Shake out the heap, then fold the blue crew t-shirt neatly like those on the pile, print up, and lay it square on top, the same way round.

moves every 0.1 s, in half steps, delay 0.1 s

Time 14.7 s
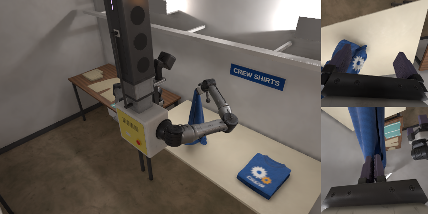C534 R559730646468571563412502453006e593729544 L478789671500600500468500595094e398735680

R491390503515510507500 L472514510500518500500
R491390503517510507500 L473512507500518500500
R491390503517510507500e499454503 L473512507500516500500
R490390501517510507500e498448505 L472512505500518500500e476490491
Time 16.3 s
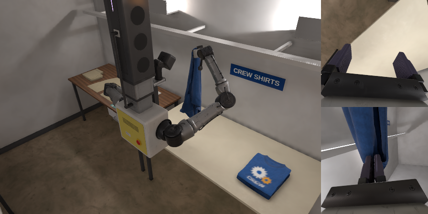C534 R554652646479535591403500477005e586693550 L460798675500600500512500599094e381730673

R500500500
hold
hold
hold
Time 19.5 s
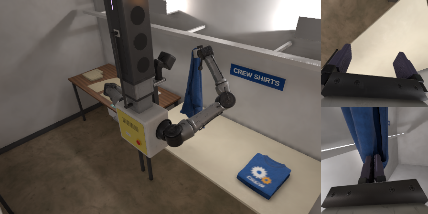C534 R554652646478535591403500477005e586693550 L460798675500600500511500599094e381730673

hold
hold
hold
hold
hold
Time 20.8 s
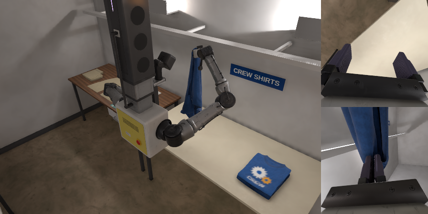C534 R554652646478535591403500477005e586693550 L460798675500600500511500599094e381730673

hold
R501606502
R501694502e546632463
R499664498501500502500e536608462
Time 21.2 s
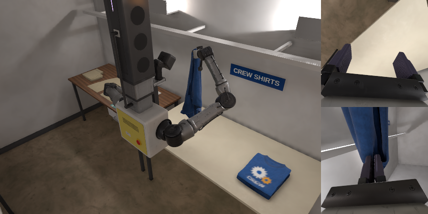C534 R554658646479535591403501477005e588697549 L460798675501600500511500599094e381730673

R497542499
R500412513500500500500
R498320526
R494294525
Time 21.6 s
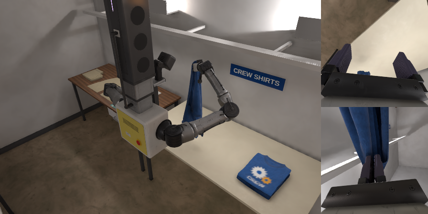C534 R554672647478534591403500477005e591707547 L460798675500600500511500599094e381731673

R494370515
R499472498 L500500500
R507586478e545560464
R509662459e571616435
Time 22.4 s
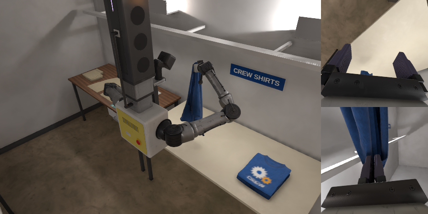C534 R554678642479534592403500478005e594711541 L460798675500600500511500599094e381730673

R496356537
R492302549
R493342541
R494420519
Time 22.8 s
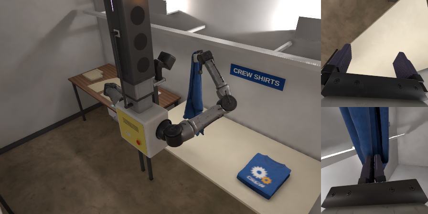C534 R554654648478535591403500477005e586694551 L460798675500600500511500599094e381730673

R502524495
R507620470e556586453
R512684454e573632428
R507680453e557624427
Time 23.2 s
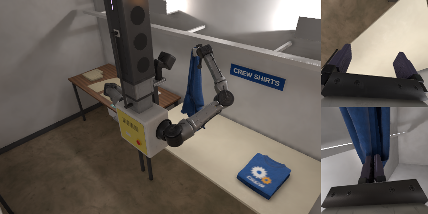C534 R553655648479534592403500478005e587695551 L460798675500600500511500599094e381730673

R503608472
R501512496
R499398522
R496346531
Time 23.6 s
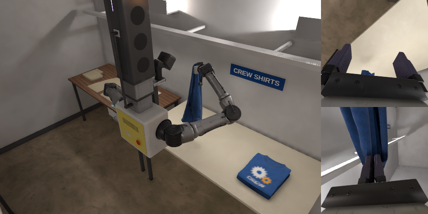C534 R554678642478534592403500477005e594711541 L460798675500600500511500599094e381730673

R494388519
R498462507
hold
R500500500
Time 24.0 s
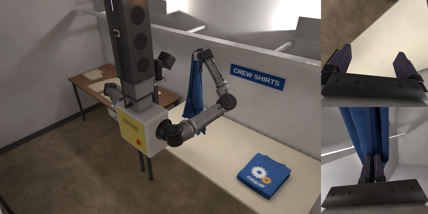C534 R554657646479535591403500477005e588696549 L460798675500600500511500599094e381730673

hold
hold
hold
hold
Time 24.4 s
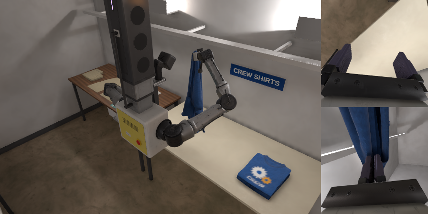C534 R554657646479534591403500477005e588696549 L460798675500600500511500599094e381730673

hold
hold
hold
hold
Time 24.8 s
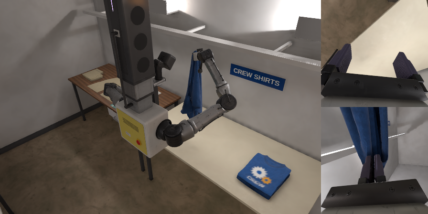C534 R554657646479534591403500477005e588696549 L460798675500600500511500599094e381730673

hold
hold
hold
hold
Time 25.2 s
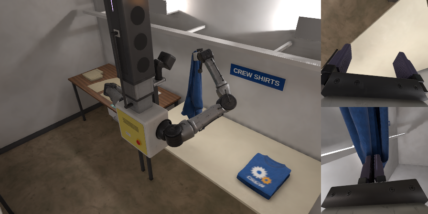C534 R554657646479534591403500477005e588696549 L460798675500600500511500599094e381730673

hold
hold
hold
hold
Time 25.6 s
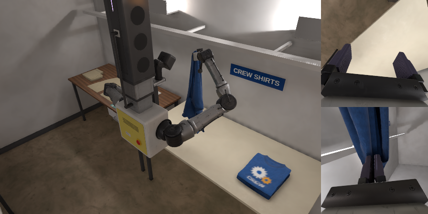C534 R554657646479534591403500477005e588696549 L460798675500600500511500599094e381730673

hold
hold
hold
hold
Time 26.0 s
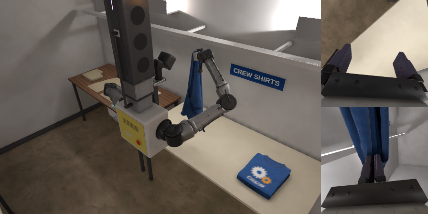C534 R554657646479534591403500477005e588696549 L460798675500600500511500599094e381730673

hold
hold
hold
hold
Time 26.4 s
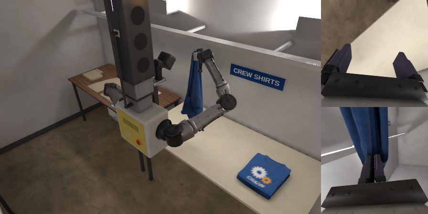C534 R554657646479534591403500477005e588696549 L460798675500600500511500599094e381730673

hold
hold
hold
hold
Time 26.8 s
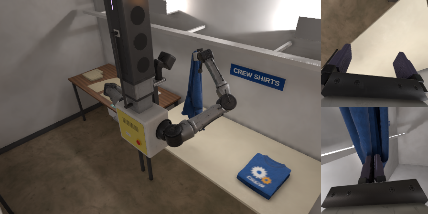C534 R554657646479534591403500477005e588696549 L460798675500600500511500599094e381730673

hold
hold
hold
hold
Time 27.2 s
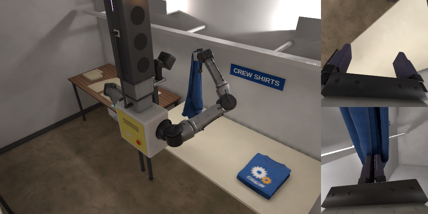C534 R554657646479534591403500477005e588696549 L460798675500600500511500599094e381730673

hold
hold
hold
hold
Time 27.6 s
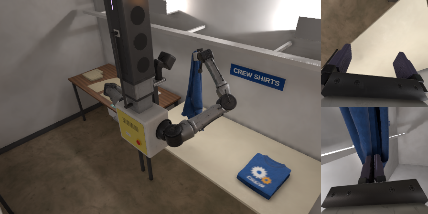C534 R554657646479534591403500477005e588696549 L460798675500600500511500599094e381730673

hold
hold
hold
hold
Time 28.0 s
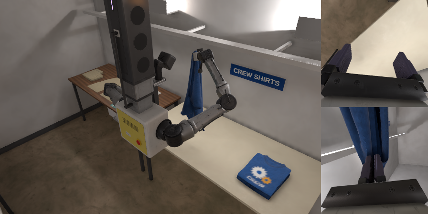C534 R554657646479534591403500477005e588696549 L460798675500600500511500599094e381730673

hold
hold
hold
hold
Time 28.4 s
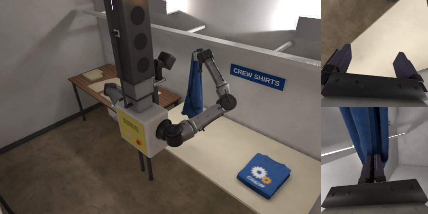C534 R554657646479534591403500477005e588696549 L460798675500600500511500599094e381730673

hold
hold
hold
hold
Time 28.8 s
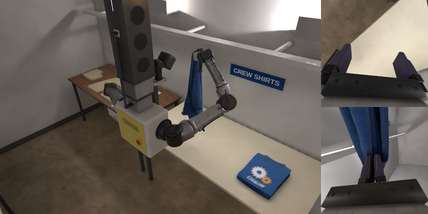C534 R554657646479534591403500477005e588696549 L460798675500600500511500599094e381730673

hold
hold
hold
hold
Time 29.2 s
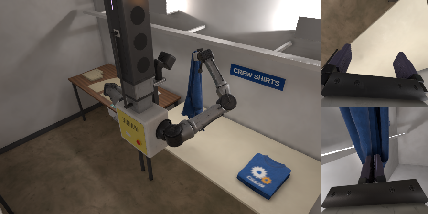C534 R554657646479534591403500477005e588696549 L460798675500600500511500599094e381730673

hold
hold
hold
hold
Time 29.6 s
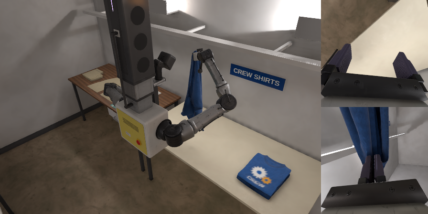C534 R554657646479534591403500477005e588696549 L460798675500600500511500599094e381730673

hold
hold
hold
hold
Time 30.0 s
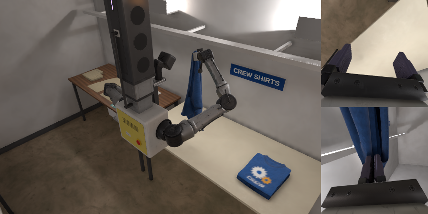C534 R554657646479534591403500477005e588696549 L460798675500600500511500599094e381730673

hold
hold
hold
hold
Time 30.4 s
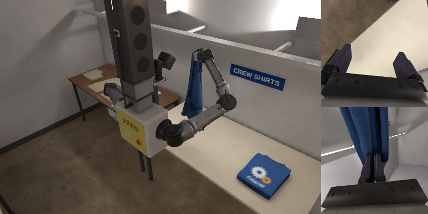C534 R554657646479534591403500477005e588696549 L460798675500600500511500599094e381730673

hold
hold
hold
hold
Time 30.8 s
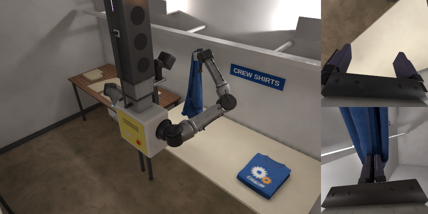C534 R554657646479534591403500477005e588696549 L460798675500600500511500599094e381730673

hold
hold
hold
hold
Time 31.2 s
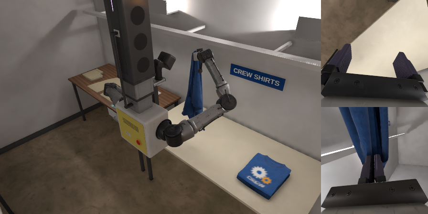C534 R554657646479534591403500477005e588696549 L460798675500600500511500599094e381730673

hold
hold
hold
hold
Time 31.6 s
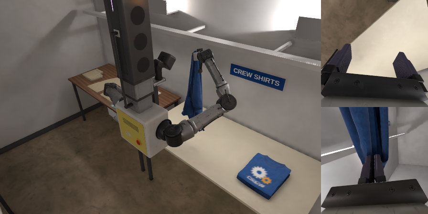C534 R554657646479534591403500477005e588696549 L460798675500600500511500599094e381730673

hold
L501500497
R503500497500506500500 L506496494499500496500
R508502491500512500500 L513492487499500490500
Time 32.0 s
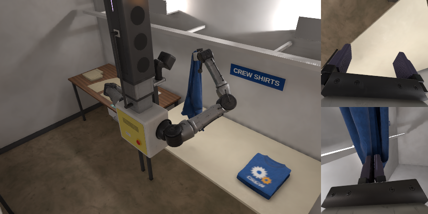C534 R554657646479534591403500477005e588696549 L460798675500600500511500599094e381730673

R510502486498518501500 L516488480497502486500
R512504485498522501500 L519484475496502482500
R513502483498526501500 L524482473497502480500
R512504481498526501500 L526482472497502478500
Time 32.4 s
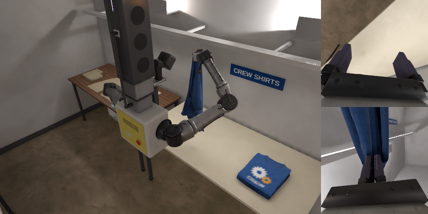C534 R555657644489535593401499489005e589695546 L463796671510600498512501599094e380729673

R512504481498526501500 L526482470497502478500
R514506480498528501500e502478480 L524480471497502478500
R514502480498528501500 L524480471497502478500
R514502480498528501500 L526482470496502476500
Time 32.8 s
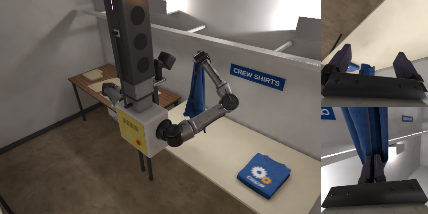C534 R558658640507537593400499508005e590692542 L469792665525597496514500599094e378728672

R514504480498526501500 L526482472497502478500
R514506478498526501500 L526480470497504478500
R514504478496528501500 L526480470497504478500
R512504479496528499500 L524480471495502479500
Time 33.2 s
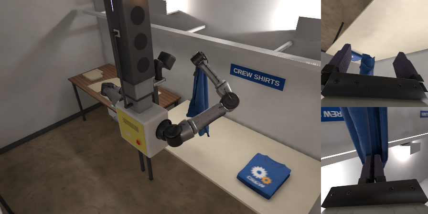C534 R561659635524538589404498527005e590688540 L474788659540591493516500599094e376728671

R512504481497526499500 L524480471495502479500
R514504480498526501500 L524480471497502478500
R514504478498528501500 L526480470496502476500
R512504479498528501500 L526480470496502476500
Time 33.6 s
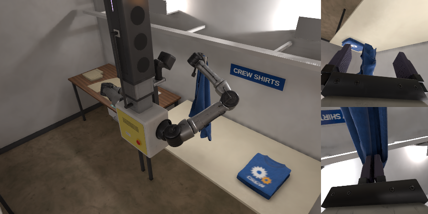C534 R564660631541540582411499545005e589685539 L479784652554584490517501598094e376728670

R512504479498526501500 L524480471497502478500
R512504479498526501500 L524480471497502478500
R512504479498526501500 L523480473495502480500
R510502480498524501500e492480496 L522482478496502482500
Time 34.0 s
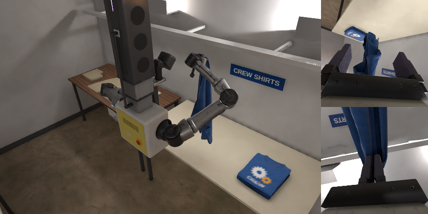C534 R567661627556541572421499562005e587682539 L484779646567573487519500598094e376729670

R509502484498518501500 L514490487498502488500
R506502487497514499500
hold
R499500498500504500500 L500500500
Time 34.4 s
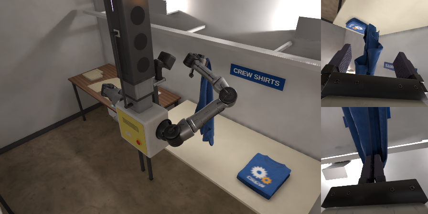C534 R569662623565542563431500572005e586679538 L488777643573567485520500598094e377730671

hold
hold
hold
hold
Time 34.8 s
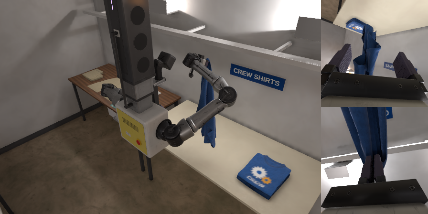C534 R569662623566543562432500573005e586678539 L488777643573567485520500598094e377730671

hold
hold
hold
hold
